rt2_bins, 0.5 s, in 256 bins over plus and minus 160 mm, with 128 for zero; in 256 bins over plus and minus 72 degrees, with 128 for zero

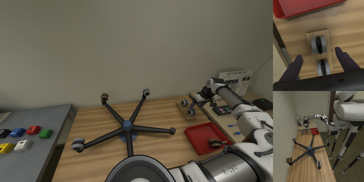R 727 -398 859, 6 3 -100, -29 96 1, 79. Base. Camera 254 8 1398, 75 7 -66, 9 -100 0

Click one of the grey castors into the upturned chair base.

0 135 129 128 127 130 124 73 128 128 128
